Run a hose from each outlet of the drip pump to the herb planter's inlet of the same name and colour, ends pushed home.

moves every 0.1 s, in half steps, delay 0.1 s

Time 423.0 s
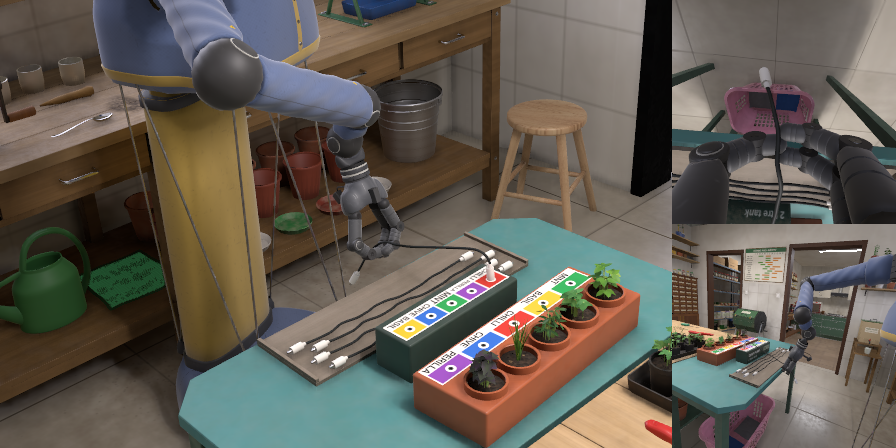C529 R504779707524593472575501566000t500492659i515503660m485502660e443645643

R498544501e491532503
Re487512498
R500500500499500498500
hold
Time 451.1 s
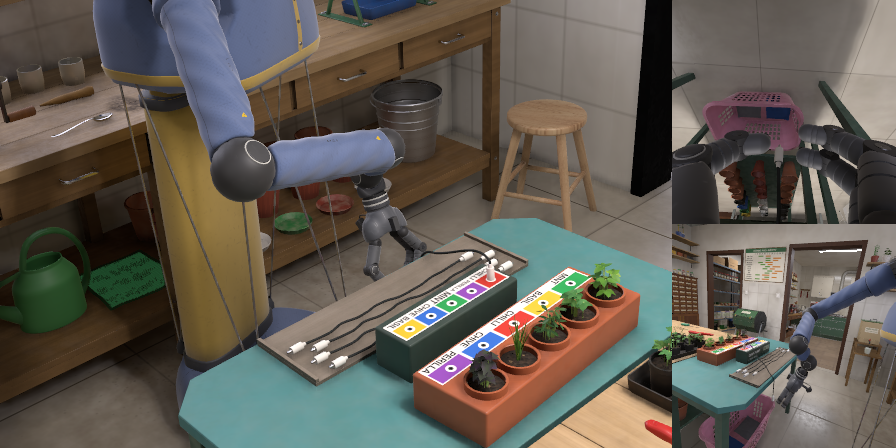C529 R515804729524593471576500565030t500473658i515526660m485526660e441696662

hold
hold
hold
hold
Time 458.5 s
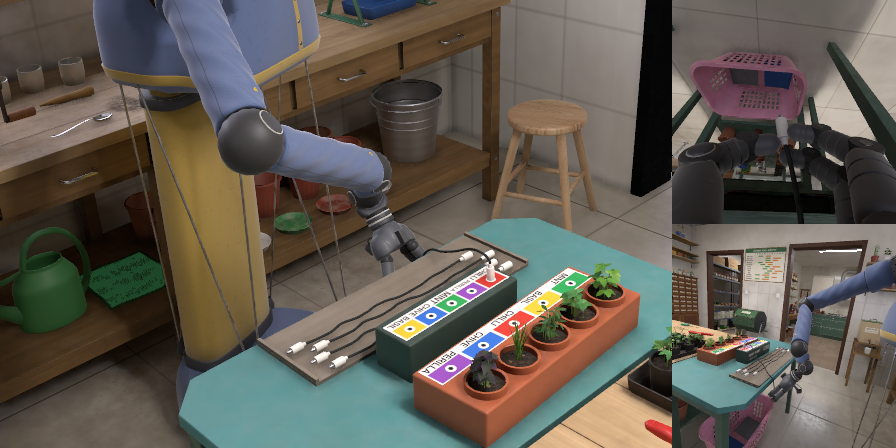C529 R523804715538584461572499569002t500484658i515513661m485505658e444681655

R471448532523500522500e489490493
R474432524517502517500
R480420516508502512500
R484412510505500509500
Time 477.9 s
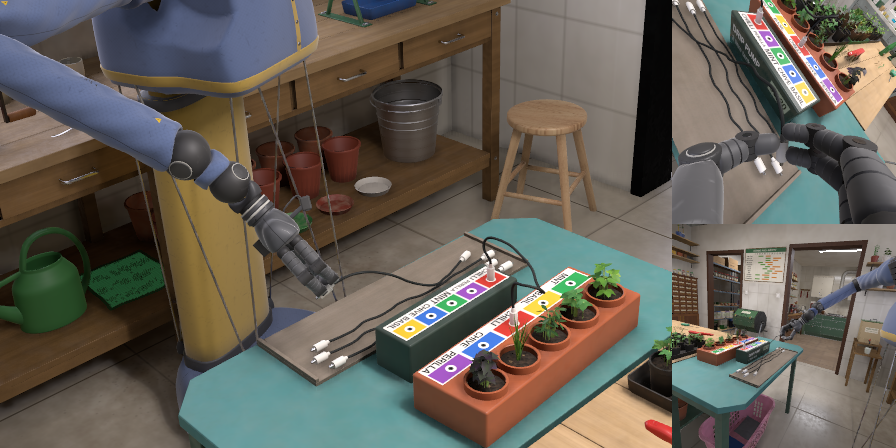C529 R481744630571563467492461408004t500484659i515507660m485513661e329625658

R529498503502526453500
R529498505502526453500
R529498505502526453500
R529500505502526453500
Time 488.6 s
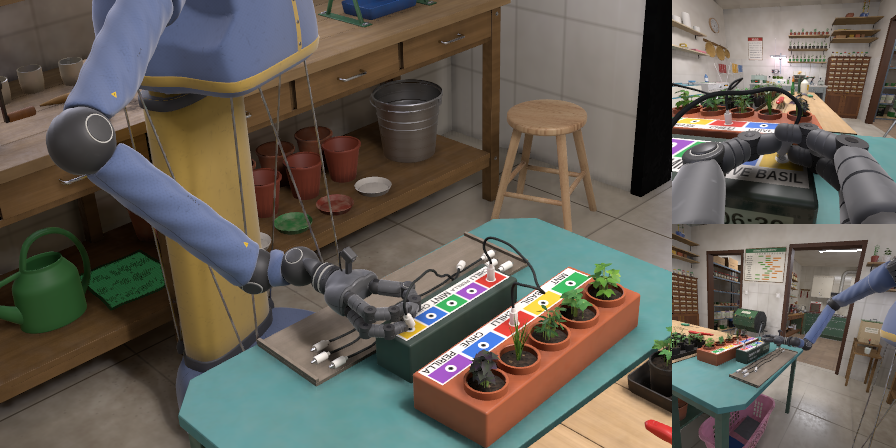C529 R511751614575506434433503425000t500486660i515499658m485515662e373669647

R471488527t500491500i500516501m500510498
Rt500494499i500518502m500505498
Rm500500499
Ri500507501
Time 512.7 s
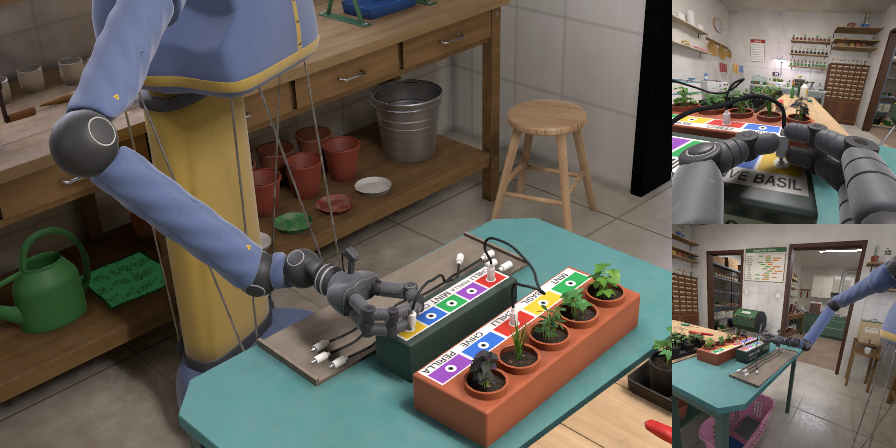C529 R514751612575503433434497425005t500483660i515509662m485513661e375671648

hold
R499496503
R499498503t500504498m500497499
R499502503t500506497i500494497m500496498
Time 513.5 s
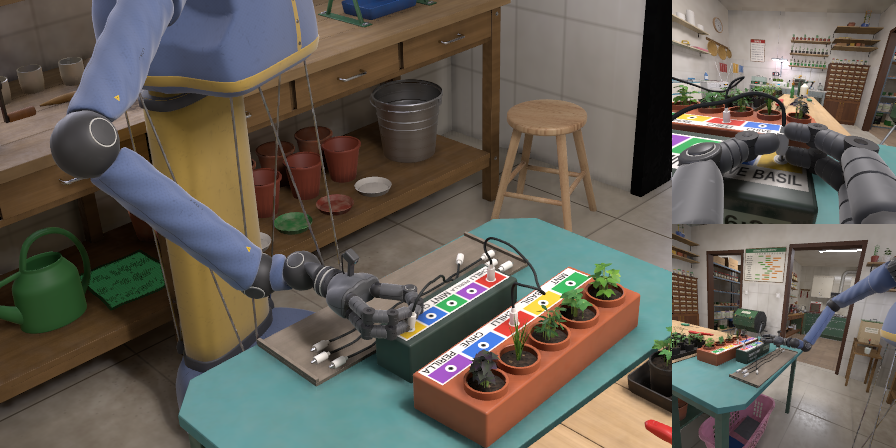C529 R514752612575503433434497425006t500483660i515510662m485513660e376672648

R499500503t500496500i500504499m500504500
Rt500496500i500504499m500505500
Rt500499500i500504500
Rm500504501
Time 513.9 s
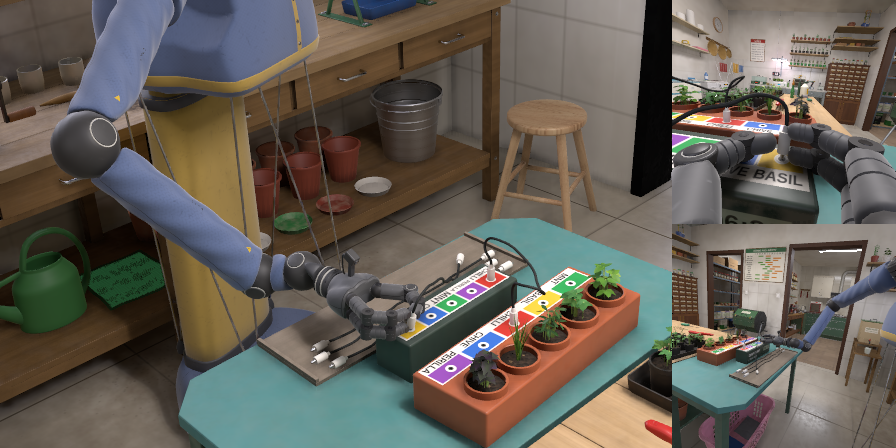C529 R514752612575503434434497425014t500479660i515515662m485517660e376672648

Ri500502500m500504501
R499496503
R499492503
R498488501m500503501
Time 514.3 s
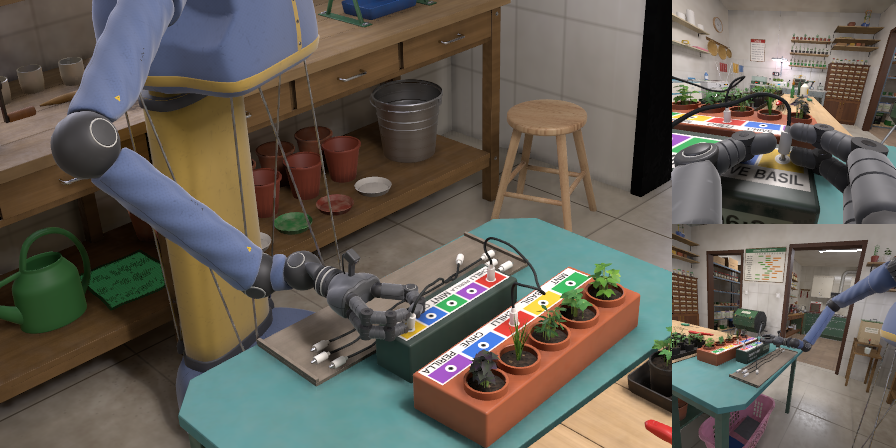C529 R514752612575503433434497425015t500480660i515516662m485519661e376672648

R498488501i500501499m500500501
R499490503i500502499m500498500
Rt500501499m500497499
Ri500501499
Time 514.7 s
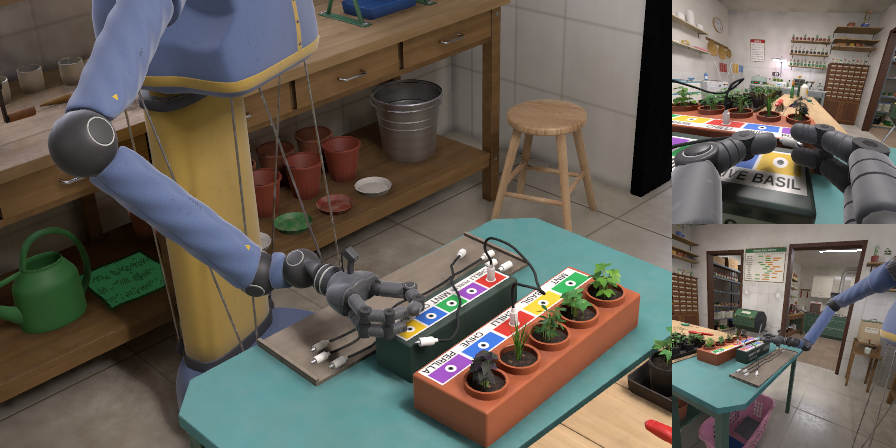C529 R514750612575503433434497425016t500480660i515517661m485519661e375671648

Ri500500499
hold
Rt500501500
Rt500499500i500502500m500502500
R498482511495490510500
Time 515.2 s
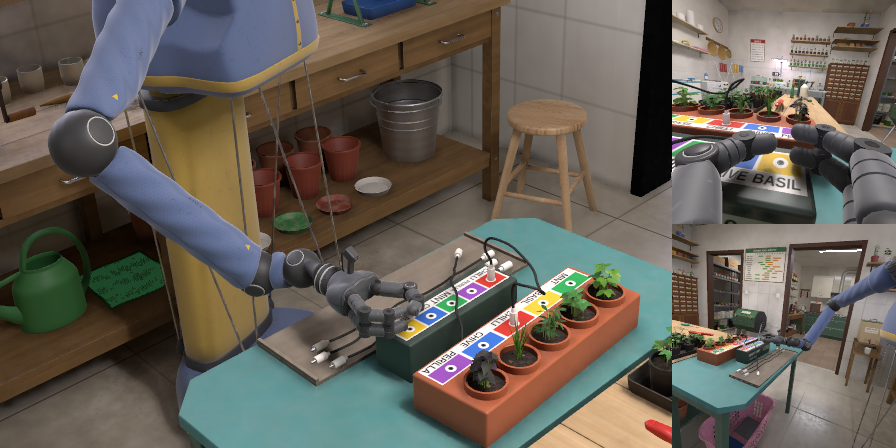C529 R514750612575503433434497425014t500481659i515517660m485518660e375671648

R495462521490476525500
R492452524486466533500t500497500i500503500m500502500
R494454525485462535500t500499500i500501500m500501500
R499464522485462537500t500497500i500502500m500502500
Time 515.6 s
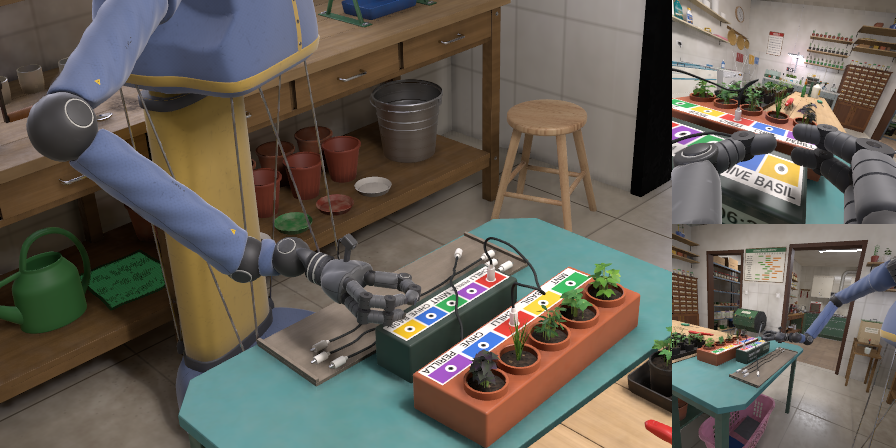C529 R513743617585514449453477415019t500478659i515520660m485520660e362655646

R506476517487464536500
R509484514487464536500
R511488513487462536500i500501500
R513488512488462538500i500501500m500501500
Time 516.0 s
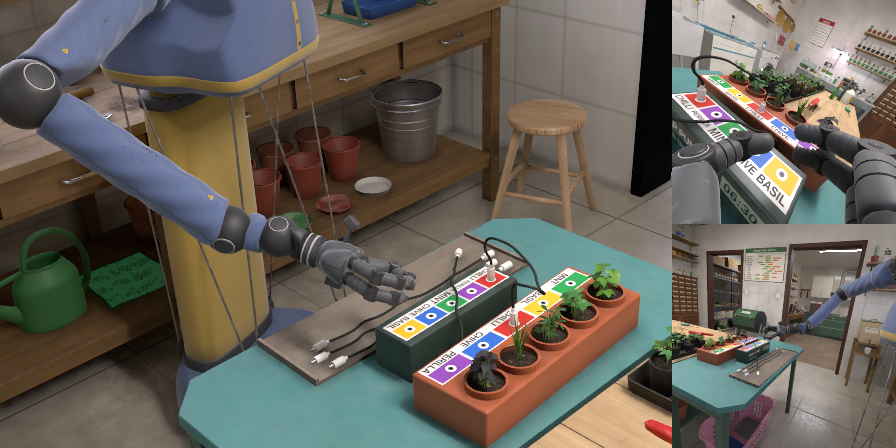C529 R516741620589533469484459410022t500477659i515521660m485521660e353642647

R515488512486462539500
R515488512485462537500
R515488512487464536500i500501500
R515490512488464538500
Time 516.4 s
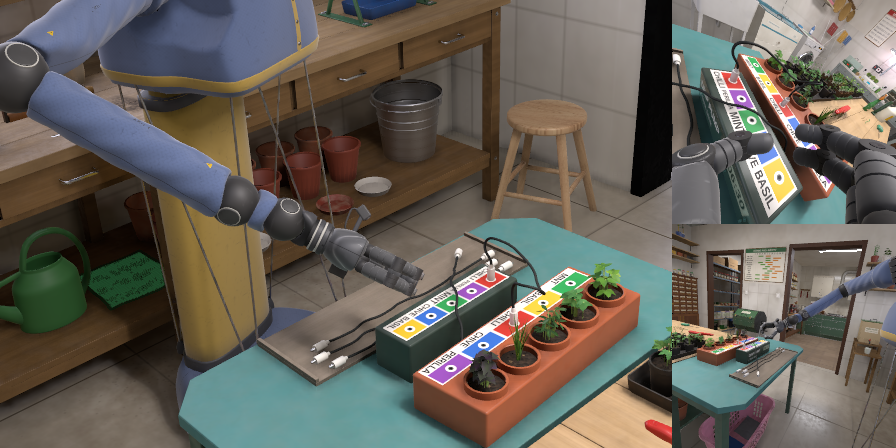C529 R518740622585551486516451414023t500476659i515522660m485522660e353637647

R517490511485464537500e545486482
R517490513485466537500e554482479
R517488513485466537500t500499500m500501500e566486477
R517488513486464539500e579492476
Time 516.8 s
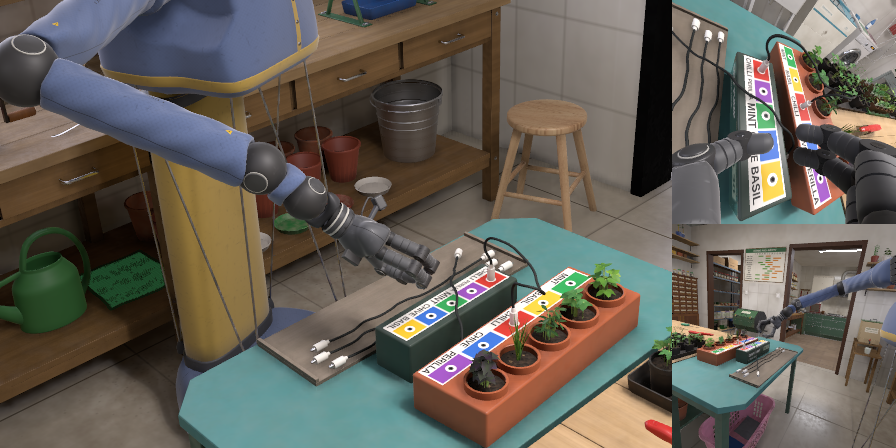C529 R521739625571571500549451428024t500476659i515523660m485522660e363634643

R520490514486464539500e593492476
R522492514485466537500e606488475
R522494515485466537500e611484478
R524498513485464537500e624482479
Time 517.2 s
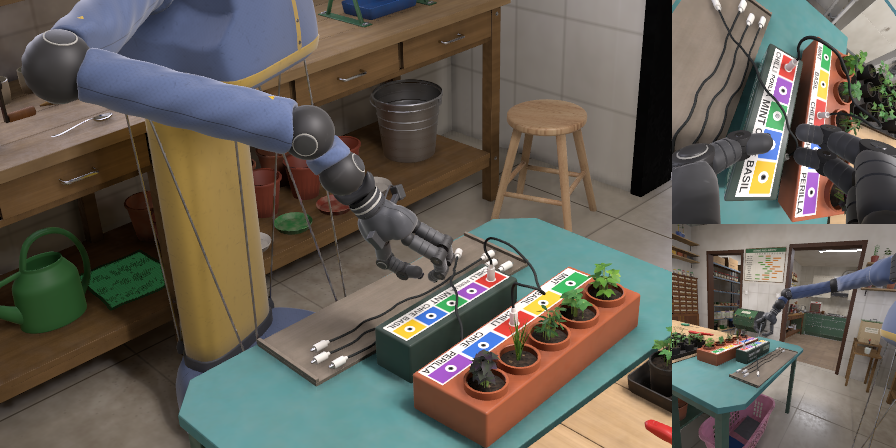C529 R525738628546589507580463452025t500475659i515523660m485523660e382631638

R527502510485464537500i500501500
R532508506484466538500
R536516504484466538500
R537520504484466538500
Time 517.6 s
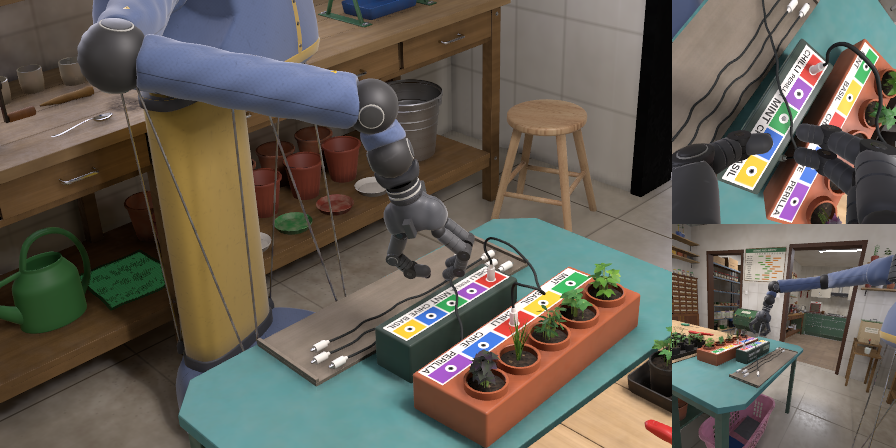C529 R530741628519598506596482479025t500475659i515523660m485523660e410627637

R537522504484466538500
R527514503488474527500
hold
R498498501497498503500
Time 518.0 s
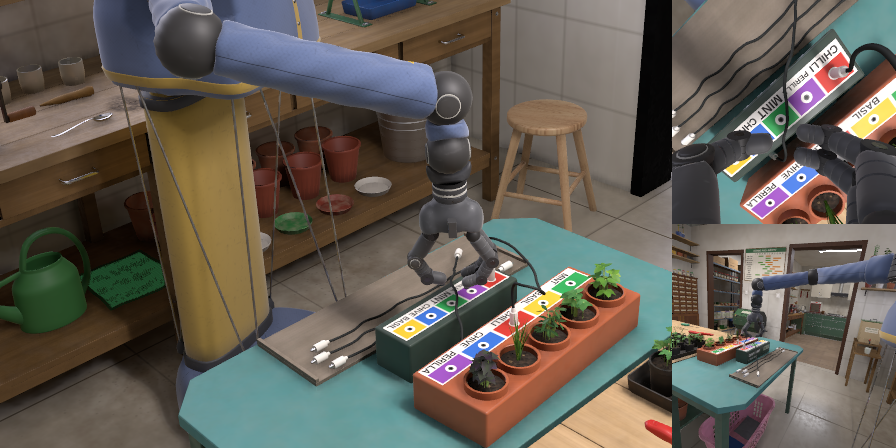C529 R535745628500600501600500497026t500475659i515524660m485523660e432625639

hold
hold
hold
R504498505
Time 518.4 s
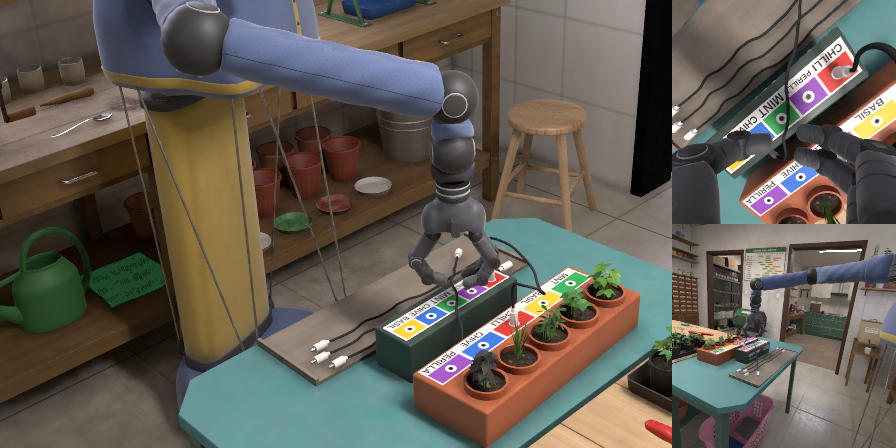C529 R535745628500600500600500497026t500475659i515524660m485523660e433625639

R503498503
hold
hold
R499496504
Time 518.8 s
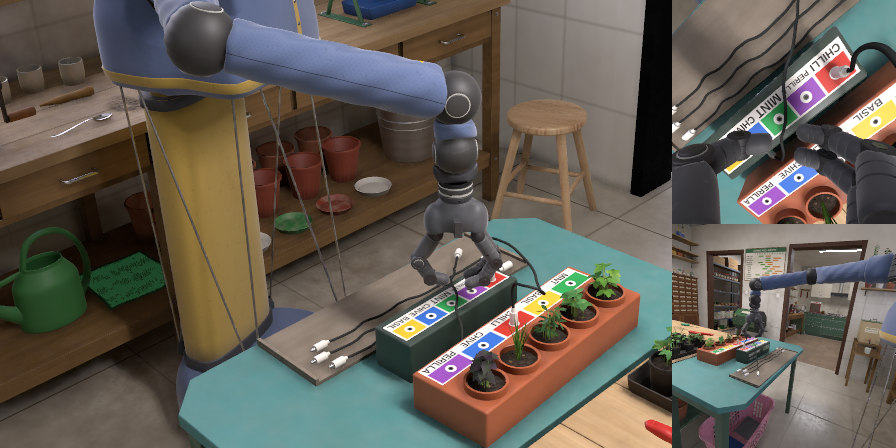C529 R536745628500600500600500497026t500475659i515524660m485523660e433625639

hold
R501500502i500499500
R498516501
R496530499t500501499i500499499m500499499
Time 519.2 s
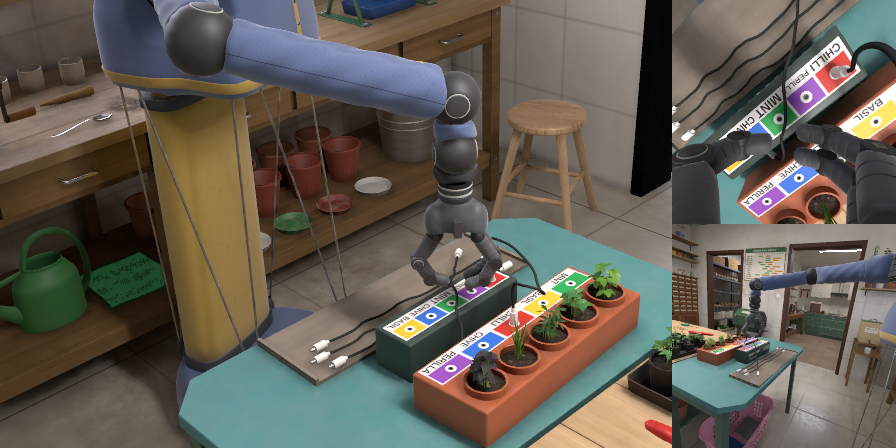C529 R536748628500600500600500497025t500475659i515523660m485523660e434626640

R495534498t500501500i500499500m500499500
R497530499
R498526501t500502499i500498499m500498499
R499518503t500500499i500499500m500499500
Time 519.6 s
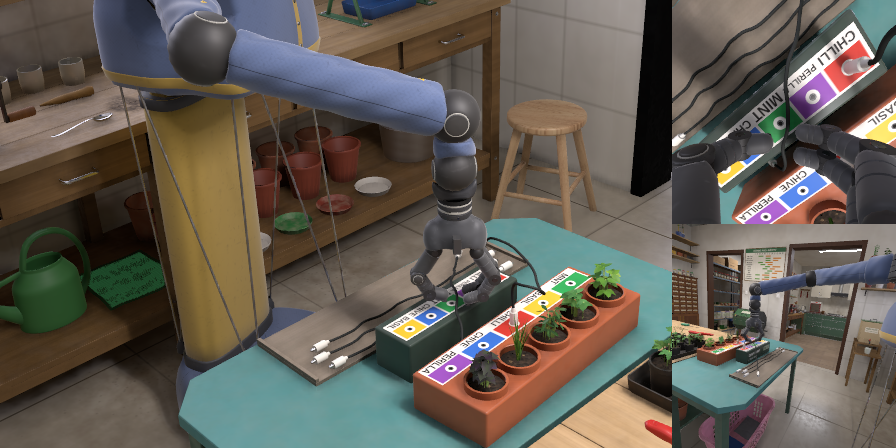C529 R535754627500600500600500497023t500476659i515522660m485522660e434630640

Rt500501500
R499500504
Rt500504501i500495500m500495500
Rt500504500
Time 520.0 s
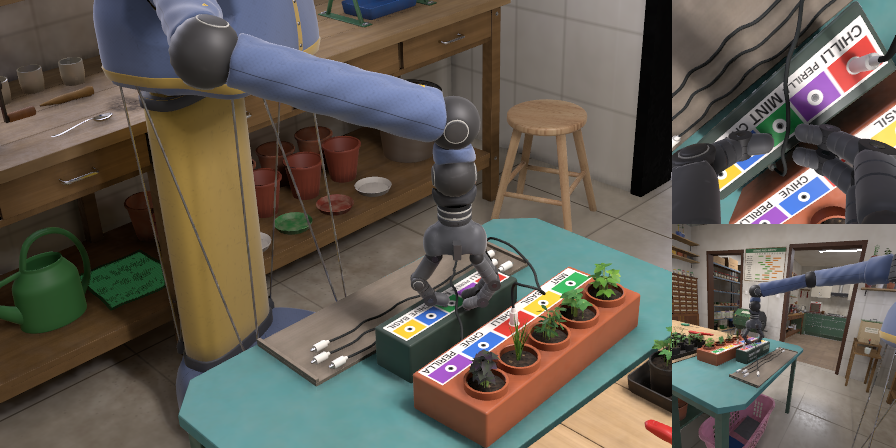C529 R535756627500600500600500497021t500478659i515521660m485521660e435630640

R499496503t500504500i500495500m500495500
Rt500504500i500495500m500495500
Ri500495500m500495500
Rt500503500i500495500m500495500
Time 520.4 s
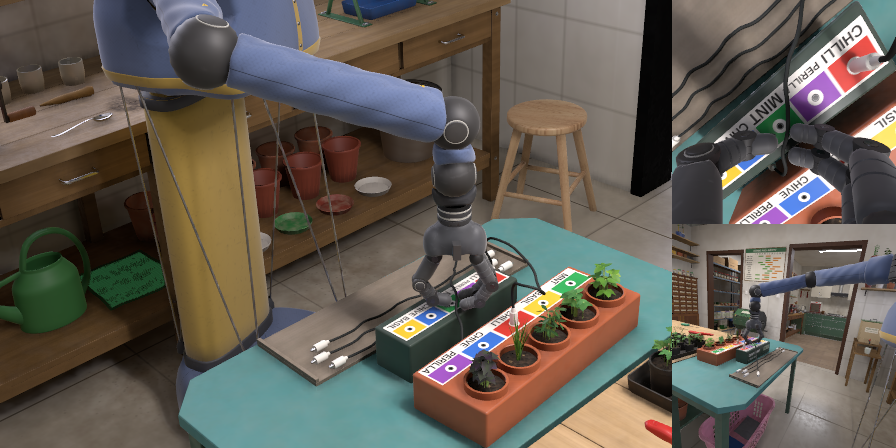C529 R535756627500600500600500497009t500483659i515515660m485515660e434630640

Rt500504500i500495500m500495500
Rt500504500i500495500m500495500
Rt500504500i500495500m500495500
Rt500505500i500495500m500495500
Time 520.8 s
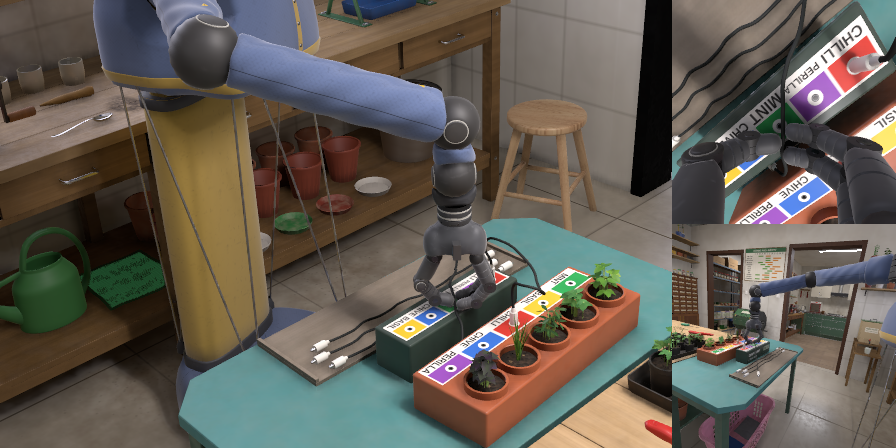C529 R535756627500600500600500497001t500486659i515510661m485509660e434630640

Ri500494500m500495500
Rt500506499i500494499m500495500
Rt500503498i500496498m500497499
Rt500506496i500494496m500495497
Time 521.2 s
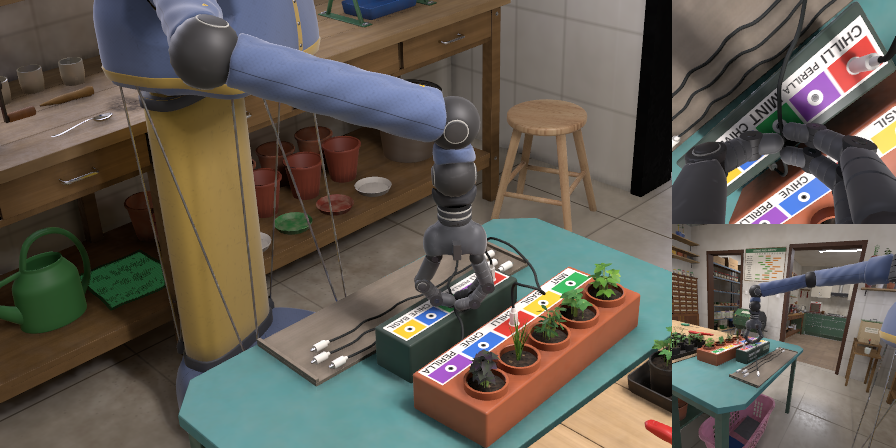C529 R535755627500600500600500497000t500488661i515508662m485507662e434630640

Rt500509494i500492495m500493496
hold
R499492504
R499478509494500500500
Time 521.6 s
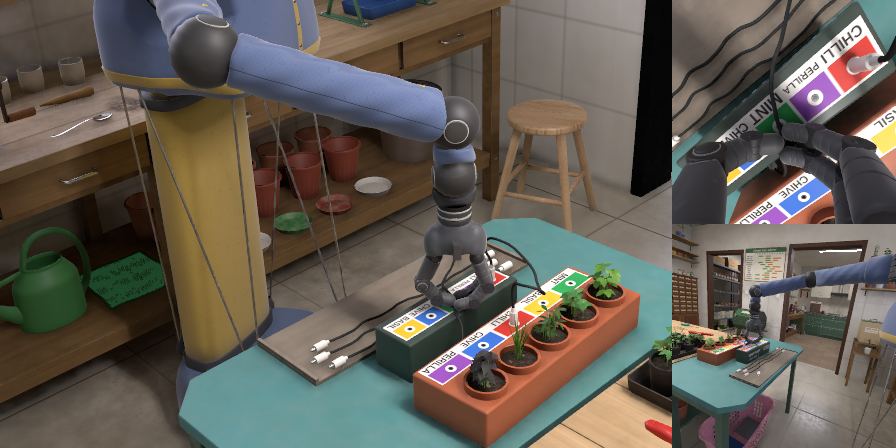C529 R535755627500600500600500497000t500488660i515507661m485506661e434630640

R500462511489500500500
R500454513487500500500e504476499
R501454515488500502500
R501456521485500501500
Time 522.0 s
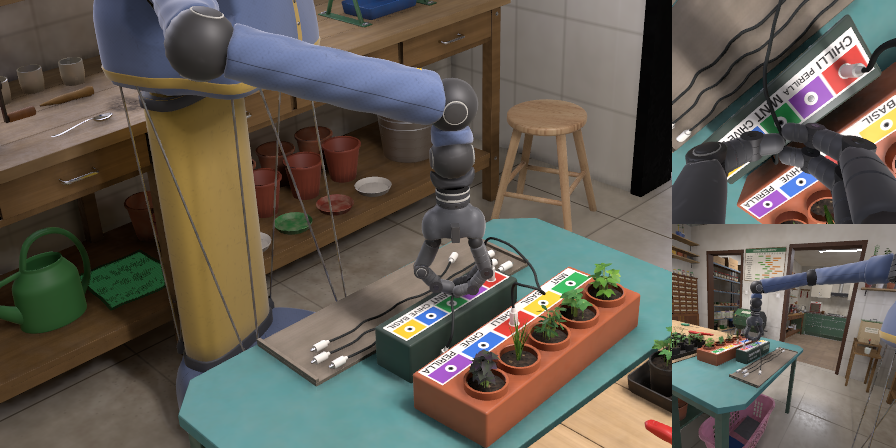C529 R535747629500600491600500497000t500489660i515507661m485505661e434625640

R500456525484500502500
R501456532482500502500e517462505
R503456537479500501500e529444509
R501456540479500501500e534442511
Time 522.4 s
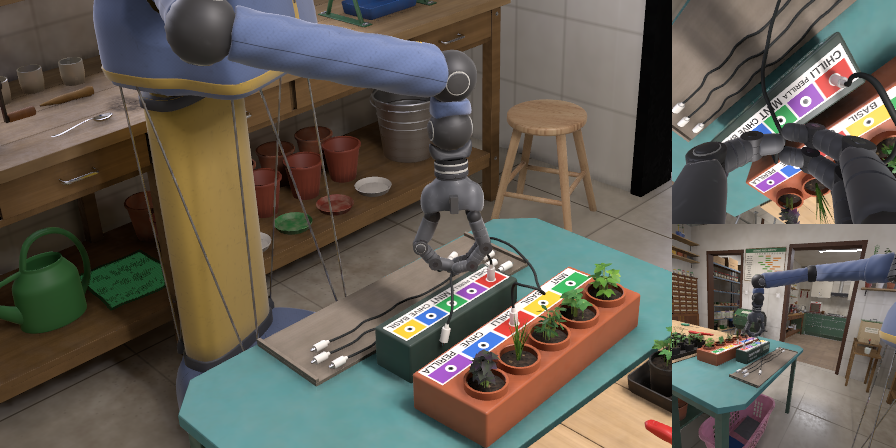C529 R536738635500597478600500497000t500489660i515507661m485505660e436617640

R501460538482500502500e539448514
R500476523488500502500e527470510
Re512494504
hold
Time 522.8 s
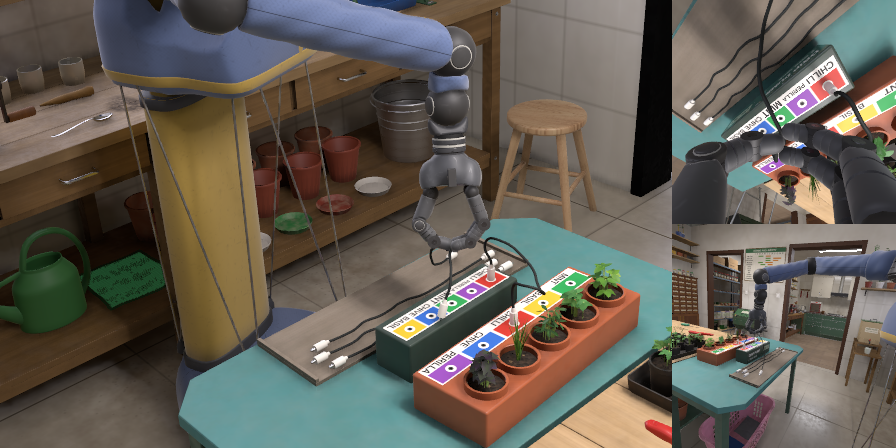C529 R536733640499595469600500497000t500489660i515507661m485505660e441609642

hold
hold
hold
R498494507
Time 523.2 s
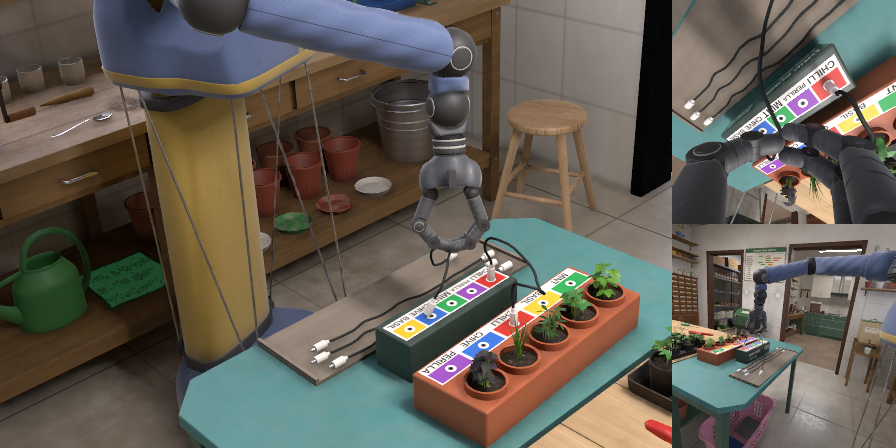C529 R536733639499595469600500497000t500489660i515507661m485504660e441609642

hold
hold
hold
R498494505498502501500
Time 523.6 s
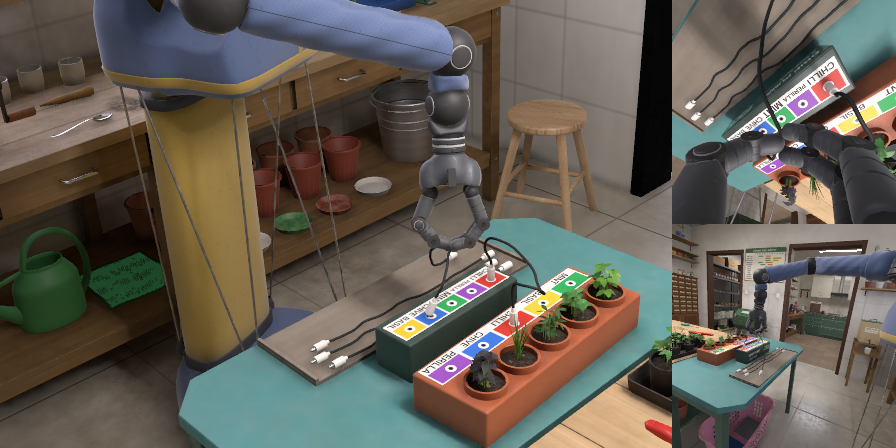C529 R535733640499595469600500497000t500489660i515507661m485504660e441609642

R494478508489504500500e515476507
R490466514483508500500e529452515
R471470532482514502500e536452519
R448488544482522504500e542458521
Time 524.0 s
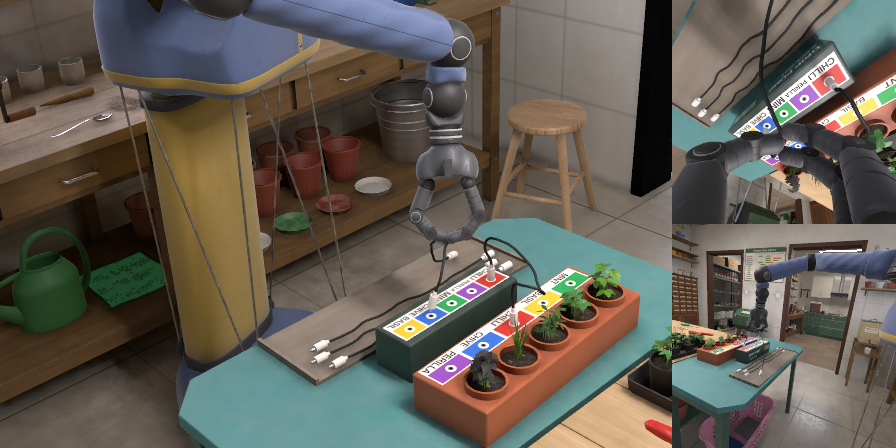C529 R532729643497592460600500491000t500489660i515507661m485504660e445600645

R434504549484526503500e545454524
R429512546489528504500e544466523
R425518539493528505500e527492512
R424524531495528504500e511514500
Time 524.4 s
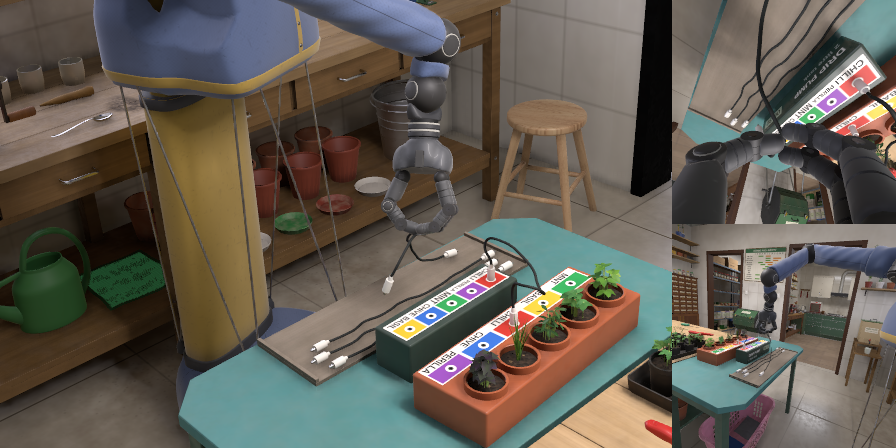C529 R517731651487587453596500472000t500489660i515507661m485504660e453593649

R423532523497526503500e498524494
R426532518499524503500e499512498
R429534515498524501500e500498500
R429532510498524501500e492508494
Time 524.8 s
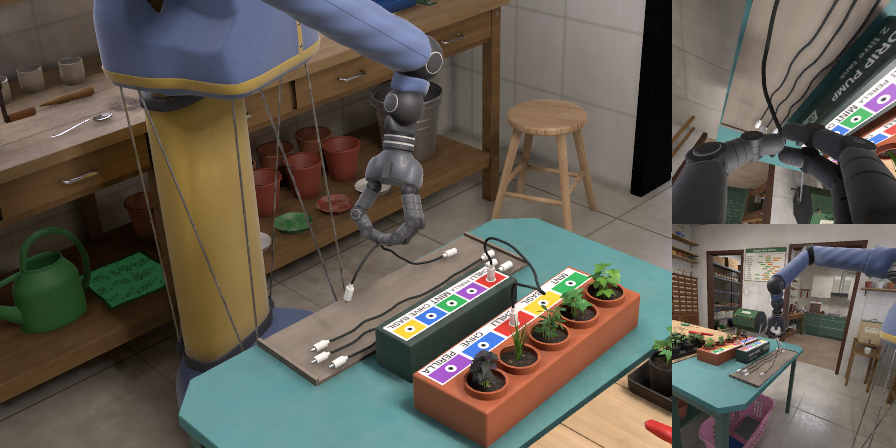C529 R501739655478586455589499455000t500489660i515507661m485504660e453594649

R427534511501524502500e476524485
R431534508503522501500e471532483
R457520505500514500500
R484504503500506500500
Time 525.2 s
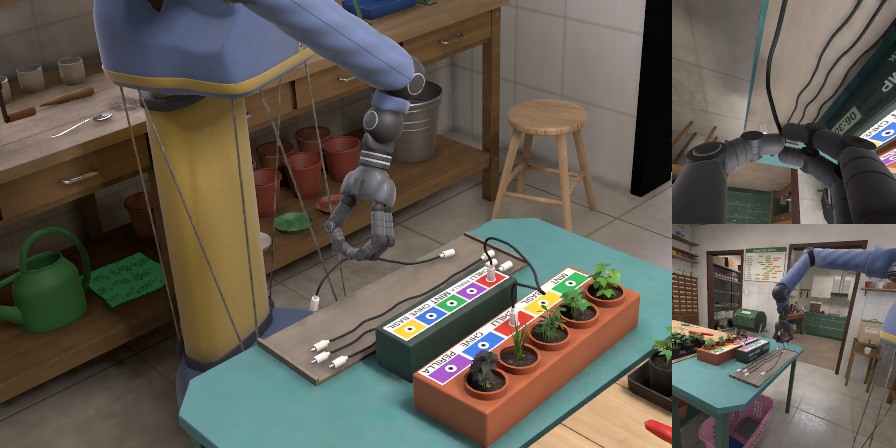C529 R488746656471587459581499442000t500489660i515507661m485504660e448598646

hold
hold
R501496504
hold
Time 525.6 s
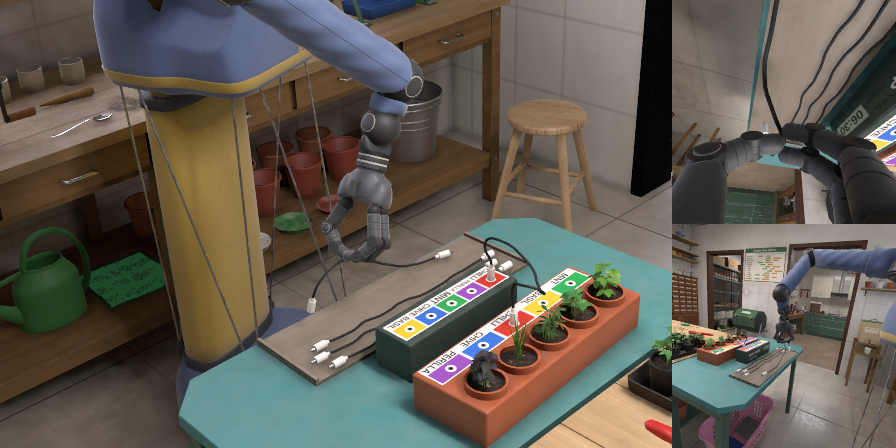C529 R488746656471587459581500442000t500489660i515507661m485504660e448599646

R498498501
hold
hold
hold
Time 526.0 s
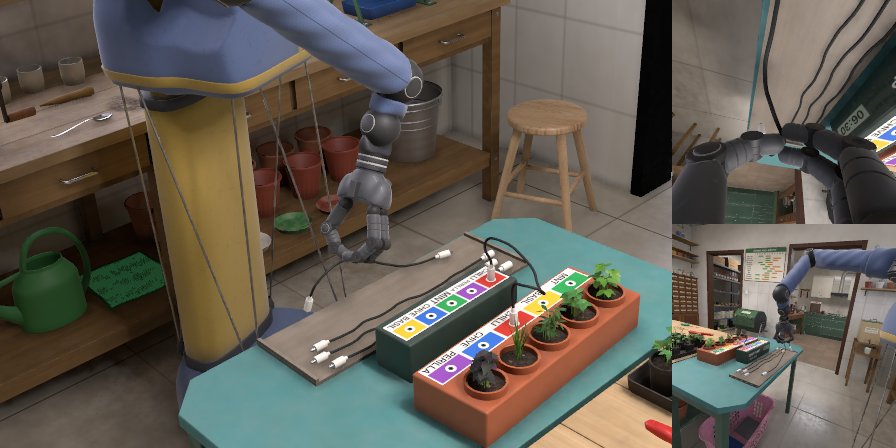C529 R487746656471587459581500442000t500489660i515507661m485504660e448599646

hold
hold
hold
hold
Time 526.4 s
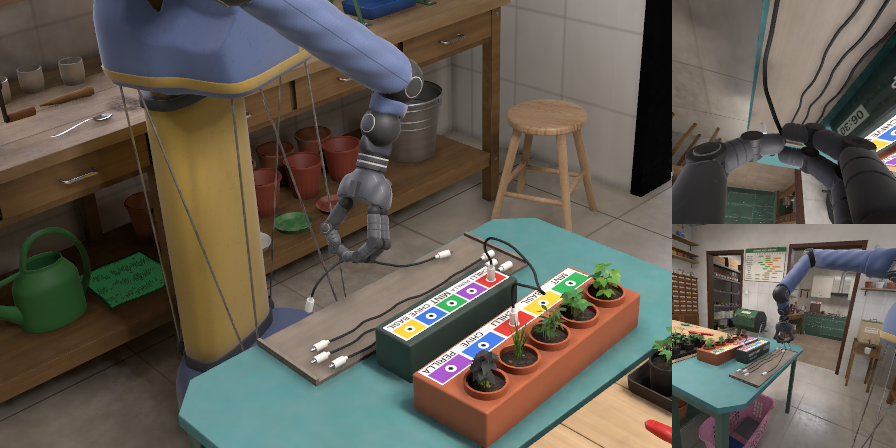C529 R487746656471587459581500442000t500489660i515507661m485504660e448599646

hold
hold
hold
hold
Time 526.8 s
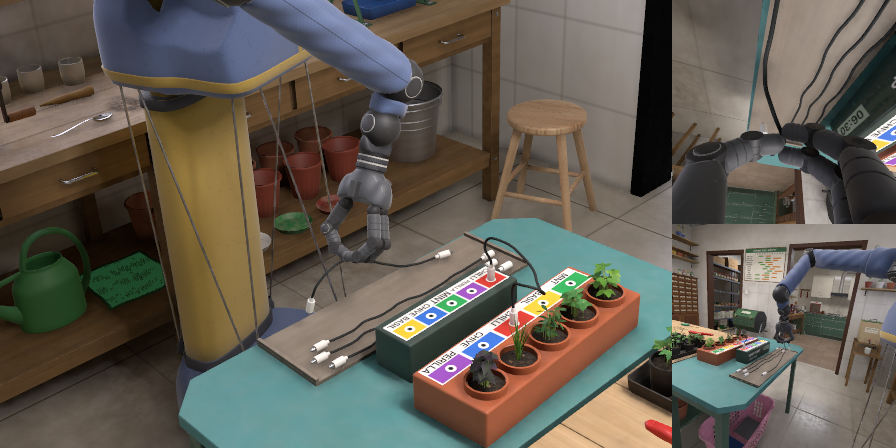C529 R487746656471587459581500442000t500489660i515507661m485504660e448599646

hold
hold
R488500477502496499500
R474504452502494499500
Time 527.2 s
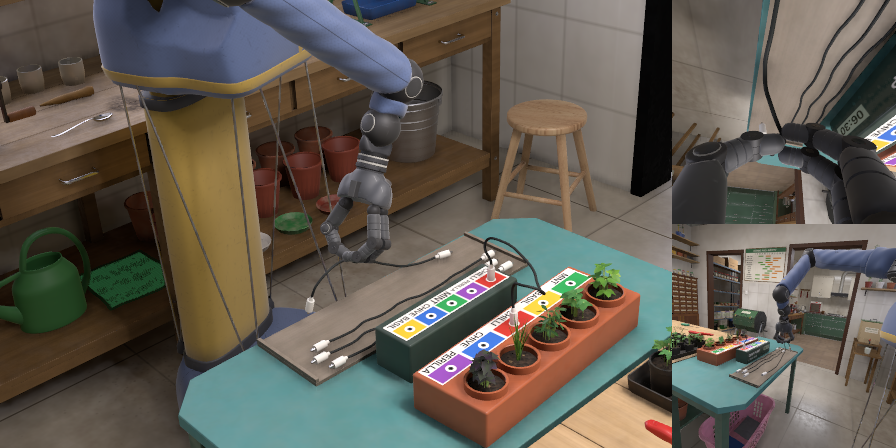C529 R487746654471587459582500443000t500489660i515507661m485504660e446599645

R466506440503494497500
R467506444503492497500e426506482
R474512456503494497500
R483520470503496497500e443532484
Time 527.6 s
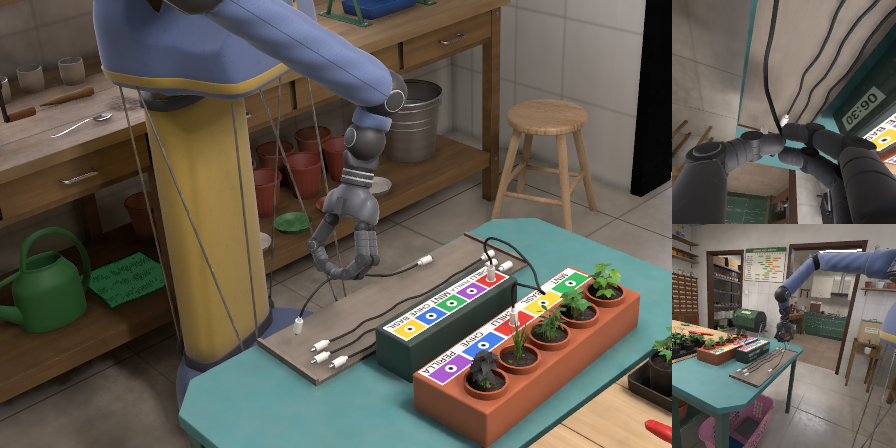C529 R480749642475588461584500446000t500489660i515507661m485504660e431600641

R491528486505498496500e440550481
R497532499508500493500e450548486
R508528512513504489500e449544488
R516522522519506487500e445548490
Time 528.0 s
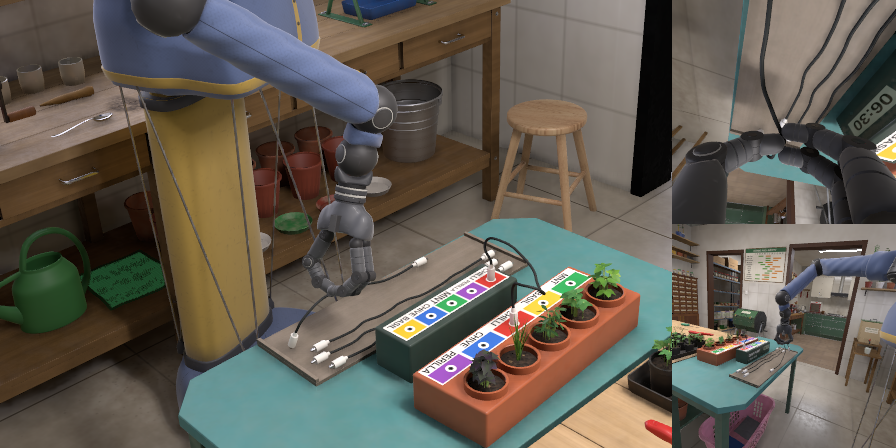C529 R481756641480593469584500445000t500489660i515507661m485504660e420609638

R521520522521506486500e446544491
R519522523520506484500e442544493
R516526520520506484500e439550494
R510530516520508484500e435558495
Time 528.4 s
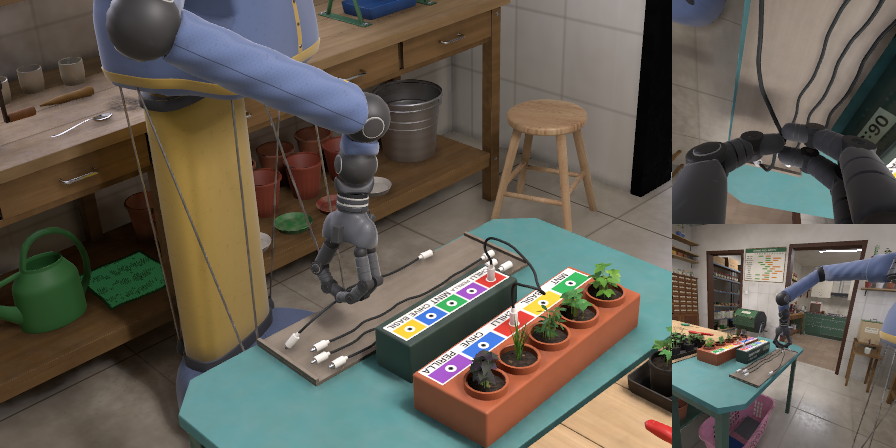C529 R485762645487597482581500442000t500489660i515507661m485504660e409618637

R507534513518508485500e435558497
R501536510516508486500
R500538511516506486500
R501534510516506486500
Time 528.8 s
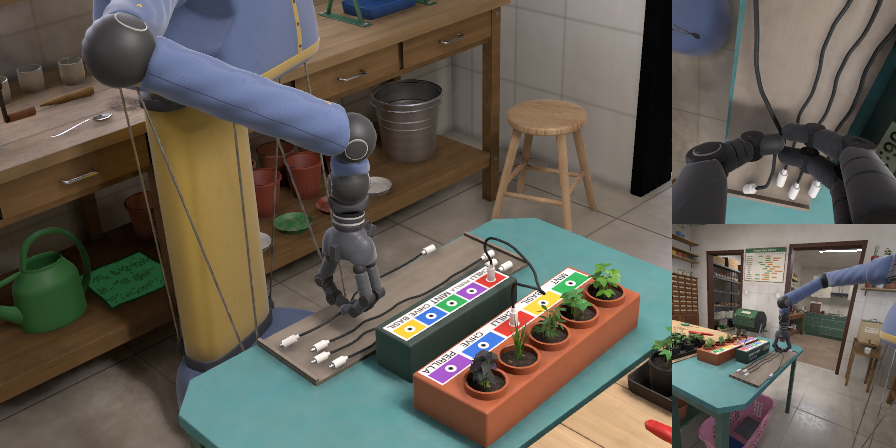C529 R486771648497600497578500437000t500489660i515507661m485504660e399628637

R500520506509504490500
hold
hold
hold
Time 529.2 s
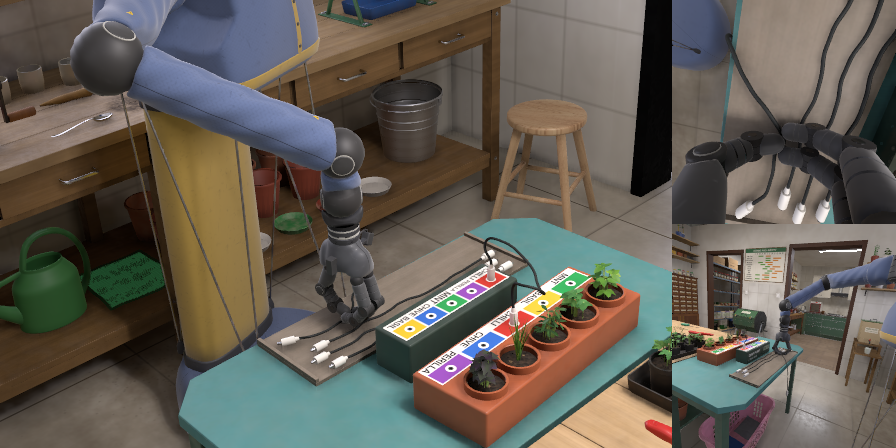C529 R486773648500600499577500436000t500489660i515507661m485504660e395629637

hold
hold
hold
hold
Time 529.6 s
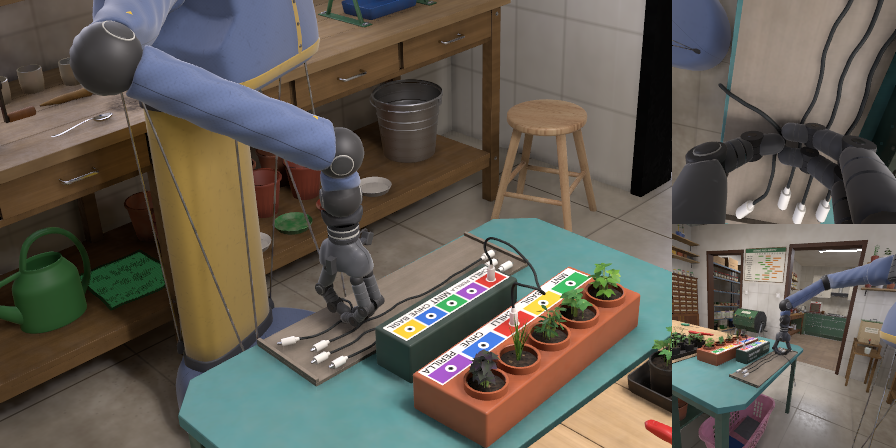C529 R486773648500600499577500436000t500489660i515507661m485504660e395629637

hold
hold
hold
hold
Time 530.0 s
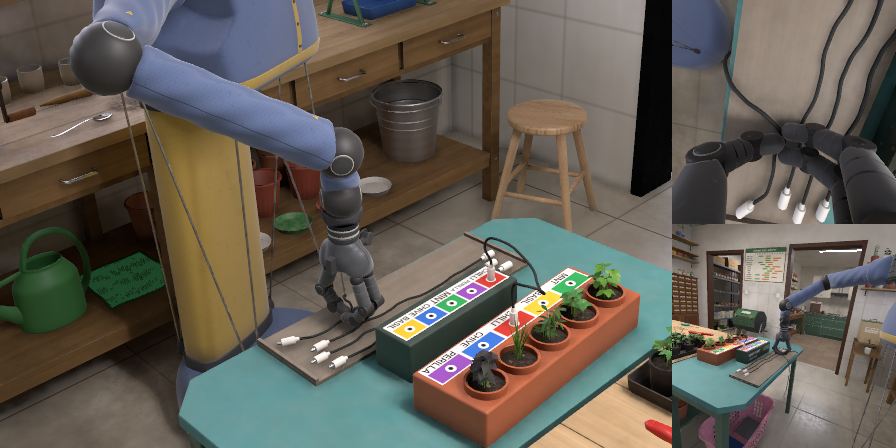C529 R486773648500600499577500436000t500489660i515507661m485504660e395629637

hold
hold
hold
hold
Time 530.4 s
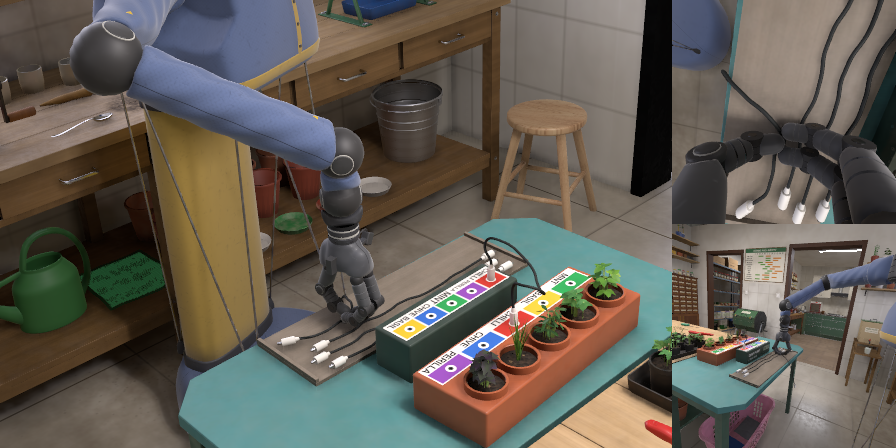C529 R486773648500600499577500436000t500489660i515507661m485504660e395629637

hold
hold
hold
hold
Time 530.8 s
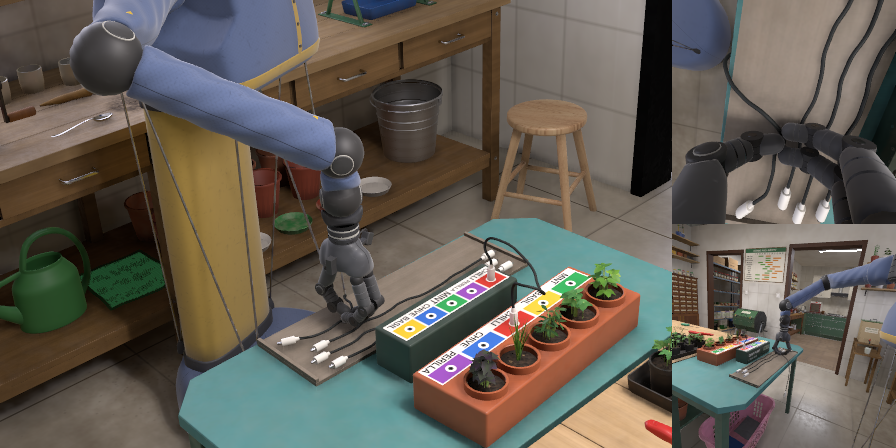C529 R486773648500600499577500436000t500489660i515507661m485504660e395629637

hold
hold
hold
hold
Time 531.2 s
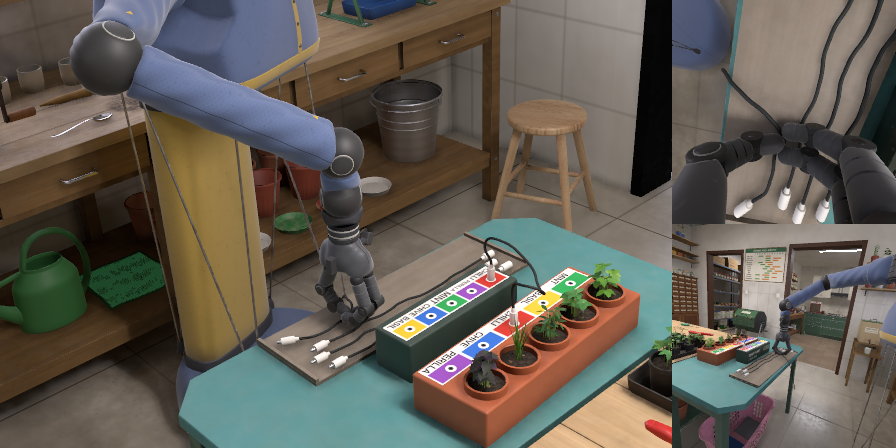C529 R486773648500600499577500436000t500489660i515507661m485504660e395629637

hold
hold
hold
hold
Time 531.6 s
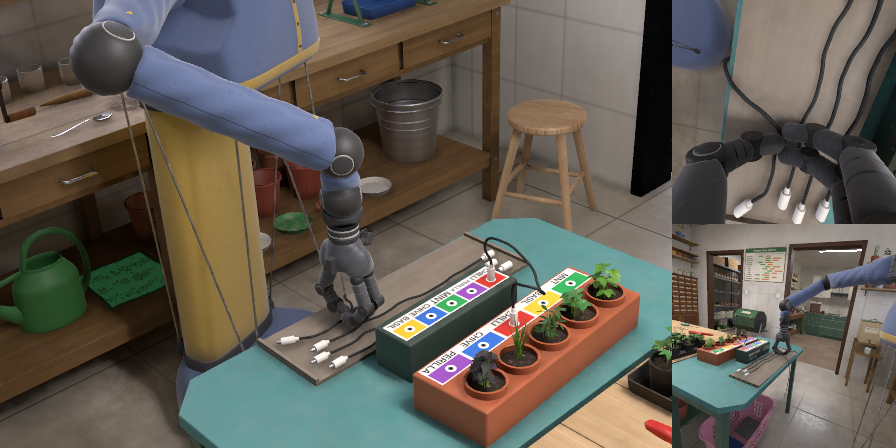C529 R486773648500600499577500436000t500489660i515507661m485504660e395629637

hold
hold
hold
hold
